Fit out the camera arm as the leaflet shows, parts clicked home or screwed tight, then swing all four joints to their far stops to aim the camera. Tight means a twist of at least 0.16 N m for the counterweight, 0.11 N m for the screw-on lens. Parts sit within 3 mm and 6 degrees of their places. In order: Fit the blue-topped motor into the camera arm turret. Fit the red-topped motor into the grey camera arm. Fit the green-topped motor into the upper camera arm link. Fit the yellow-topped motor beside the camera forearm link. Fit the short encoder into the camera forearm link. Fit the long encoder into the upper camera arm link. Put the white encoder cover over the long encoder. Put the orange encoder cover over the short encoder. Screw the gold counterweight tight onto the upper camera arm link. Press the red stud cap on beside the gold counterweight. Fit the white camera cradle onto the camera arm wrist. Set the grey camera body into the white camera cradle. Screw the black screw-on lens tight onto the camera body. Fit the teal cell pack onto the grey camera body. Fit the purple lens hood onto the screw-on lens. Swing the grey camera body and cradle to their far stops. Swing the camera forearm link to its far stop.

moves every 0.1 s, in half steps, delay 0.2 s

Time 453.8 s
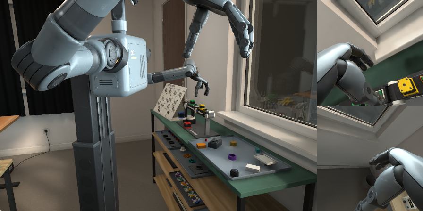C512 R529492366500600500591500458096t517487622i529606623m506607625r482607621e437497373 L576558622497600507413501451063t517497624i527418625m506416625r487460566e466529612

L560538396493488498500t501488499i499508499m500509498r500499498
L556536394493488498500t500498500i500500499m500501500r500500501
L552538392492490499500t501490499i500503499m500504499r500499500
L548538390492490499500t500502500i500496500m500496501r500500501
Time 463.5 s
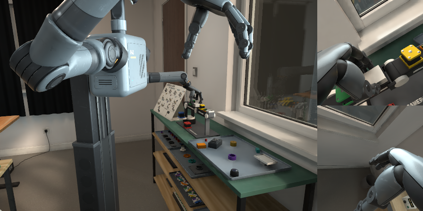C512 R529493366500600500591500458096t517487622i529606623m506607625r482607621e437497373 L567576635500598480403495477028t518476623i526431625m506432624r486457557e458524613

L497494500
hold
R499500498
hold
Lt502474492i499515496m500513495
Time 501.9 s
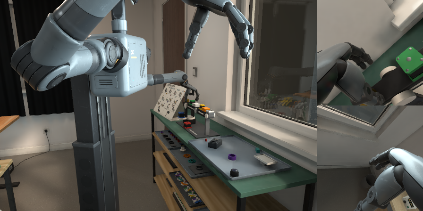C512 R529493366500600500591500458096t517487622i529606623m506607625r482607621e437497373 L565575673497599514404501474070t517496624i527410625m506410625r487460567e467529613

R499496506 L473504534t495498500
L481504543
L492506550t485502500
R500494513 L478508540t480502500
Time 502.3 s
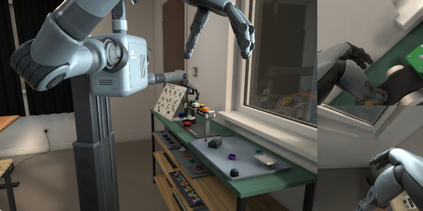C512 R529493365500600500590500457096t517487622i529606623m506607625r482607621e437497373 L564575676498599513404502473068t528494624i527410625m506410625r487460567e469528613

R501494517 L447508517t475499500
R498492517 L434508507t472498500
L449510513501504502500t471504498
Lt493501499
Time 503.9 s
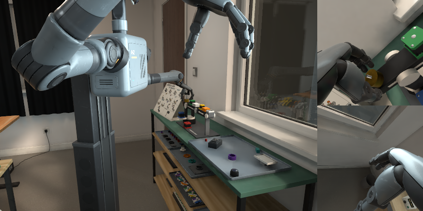C512 R530493366500600500591500458096t517487622i529606623m506607625r482607621e437497373 L555575677498599514403502474046t517484624i526421625m506422625r487460567e461528612

Lt500491500i500503500m500506499
L497500500t500499499i500503499m500502498
Lt501492498i500506498m500504497r500500498
R498500501 L496502501500510500500t502486496i499510497m500509496r500500497
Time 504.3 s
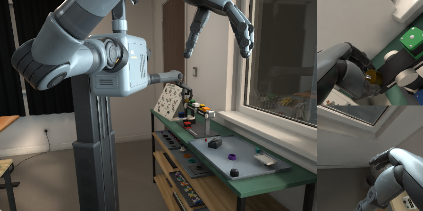C512 R530492366500600500591500458096t517487622i529606623m506607625r482607621e437497373 L555576677498599514403502474028t517477624i525431626m506433626r487460567e461528612

L496502501498532501500t502485496i499511497
L494500499498544501500t501484496i499513497m500511497r500500497
L496500498500546500500r500500497
L496500495500536500500t497485497
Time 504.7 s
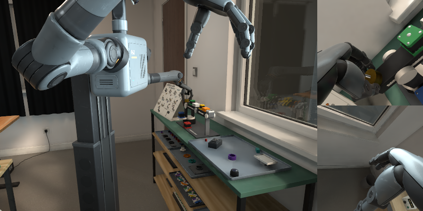C512 R530492367500600500591500458096t517487622i529606623m506607625r482607621e437497373 L555576677499599514401501484026t518475623i526431625m506434624r487460564e461526613

Lt496485496r500500497
R495500497 L498500494
L498500494498504501500
R498500497 Lt495485496i499515496m500508497r500499497
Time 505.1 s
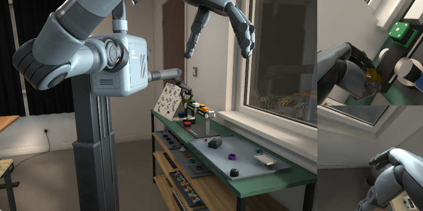C512 R530492367500600500591500458096t517487622i529606623m506607625r482607621e437497373 L555576677503599514400502507025t521474623i526430625m506435625r487460561e464524615

hold
L495500494500516500500
L493502495501540502500
L493502495500554503500t494486496r500499499
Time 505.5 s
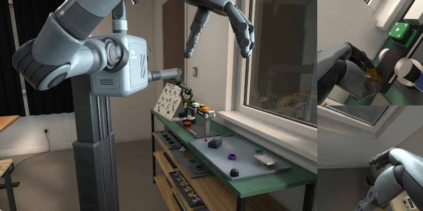C512 R530492367500600500591500458096t517487622i529606623m506607625r482607621e437497373 L555576677503599514400502507025t520474623i526430625m506435625r487459558e464524615

L492502493498554501500
L493500491498540501500
Lt500485496i499518496m500506498r500499500
R494502492
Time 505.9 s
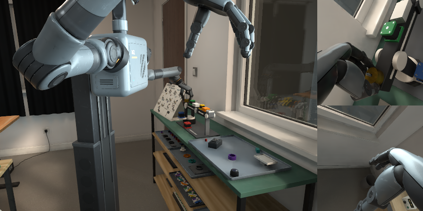C512 R530492367500600500591500458096t517487622i529606623m506607625r482607621e437497373 L556576678508599513407502537023t515473623i526429625m506438624r487458557e472521617

L489498486498504501500
Lt504485496i499515496m500506497
L488500489
R495502494
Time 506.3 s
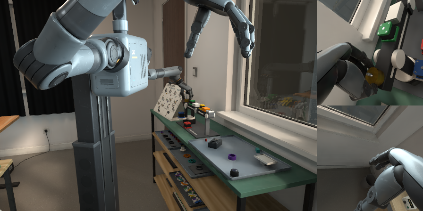C512 R530492367500600500591500458096t517487622i529606623m506607625r482607621e437497373 L556576678509599513410502544022t514473623i526430626m506439624r486457557e474521618

hold
Lt501492499i499508499m500503499
Lt499500500i500500501m500501500
Lt500501500i500499500m500499500
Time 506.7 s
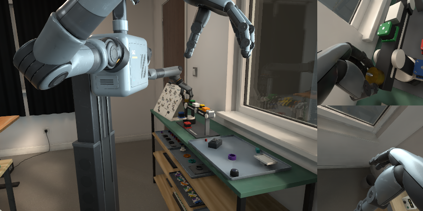C512 R530492367500600500591500458096t517487622i529606623m506607625r482607621e437497373 L556576678509599513410502544022t515473623i526430625m506440624r486457557e474520618

Lt500502500i500499500m500498500
Lt500503500i500499499m500498499
L493500485t500503500i500499499m500498499
L493500485t501509500i501495499m500487499r500501504
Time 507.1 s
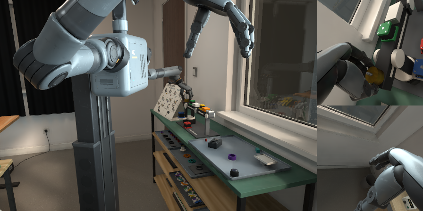C512 R530492367500600500591500458096t517487622i529606623m506607625r482607621e437497373 L556576678509599513410502544026t515474623i526426626m506437625r486457557e474520618

Lt502513500i501490498m500481499r500501505
Lt502510501i501491499m500478499r500501505
Li500496500m500490500r500501505
Li500501500m500499500r500501505
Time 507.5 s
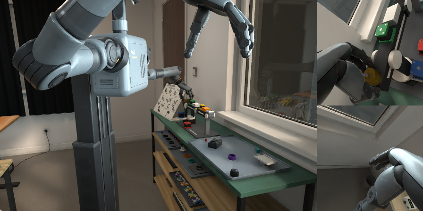C512 R530492367500600500591500458096t517487622i529606623m506607625r482607621e437497373 L555576677508599512410502544047t516484623i527420624m506423624r487458560e473521618

Lm500504501r500501504
hold
R499500498
hold
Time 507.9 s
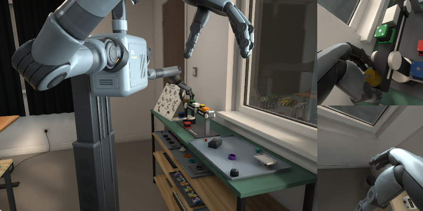C512 R530492367500600500591500458096t517487622i529606623m506607625r482607621e437497373 L555576677508599512411502545053t517488624i527419624m506418624r487459566e473521618

hold
hold
hold
hold
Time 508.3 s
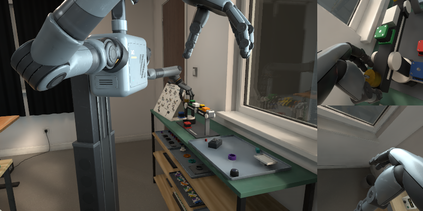C512 R529492366500600500591500458096t517487622i529606623m506607625r482607621e437497373 L555575676508599512411502545052t517488624i527419624m506419625r487459566e473521618

hold
L500502500
hold
L501502502
hold
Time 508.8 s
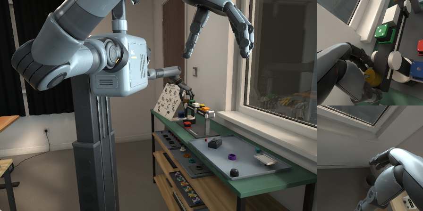C512 R530492366500600500591500458096t517487622i529606623m506607625r482607621e437497373 L555576676508599512411502545052t517488624i527419624m506419625r487459566e474521618

hold
hold
L498476497
L497454493
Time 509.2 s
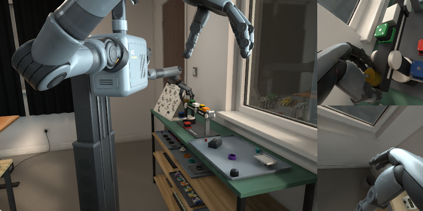C512 R530492367500600500591500458096t517487622i529606623m506607625r482607621e437497373 L555576677508599512411502545052t517488624i527419624m506419625r487459566e474521618

L497448493
L495454494
L498472497
L500490500
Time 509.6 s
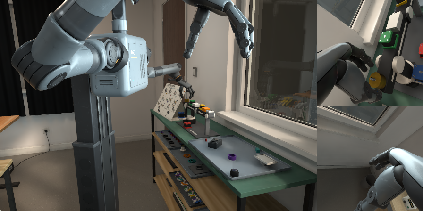C512 R530492366500600500591500458096t517487622i529606623m506607625r482607621e437497373 L554569676508599512411502545052t517488624i527419624m506419625r487459566e471519618

hold
hold
L500478500
L499450498
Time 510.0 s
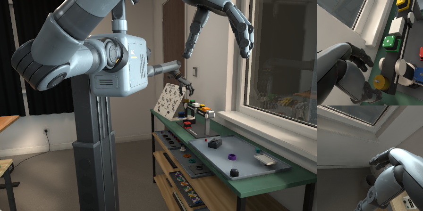C512 R530492366500600500591500458096t517487622i529606623m506607625r482607621e437497373 L554565675508599512411502545052t517488624i527419624m506419625r487459566e470518619

L500420497
L500402500e497460515
L502394499e501454517
L502400499
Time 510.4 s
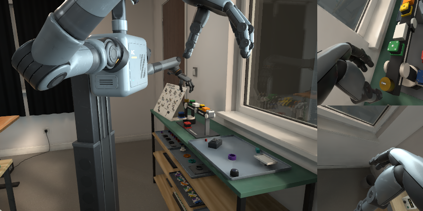C512 R530492367500600500591500458096t517487622i529606623m506607625r482607621e437497373 L554555675508599512411502545052t517488624i527419624m506419625r487459566e469515620

L501426502
L501454502
L500478500
hold
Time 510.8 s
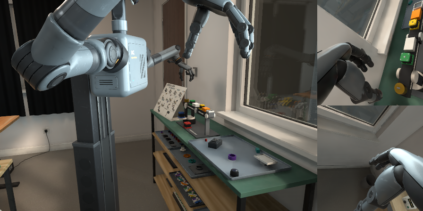C512 R529492366500600500591500458096t517487622i529606623m506607625r482607621e437497373 L554535675508599512411502545052t517488624i527419624m506419625r487459566e469507622

hold
hold
L503500498500500503500
L519500485
L546500461500500503500
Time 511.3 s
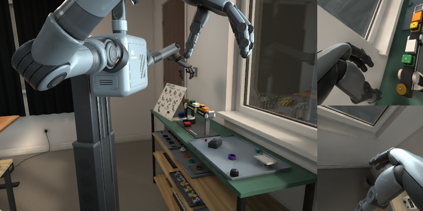C512 R530492366500600500591500458096t517487622i529606623m506607625r482607621e437497373 L554532675508599512411502545052t517488624i527419624m506419625r487459566e470506623

L578502430499502506500
L604500396501504507500e538504500
L619496361501504507500e548506500
L624494329499504506500e554504498
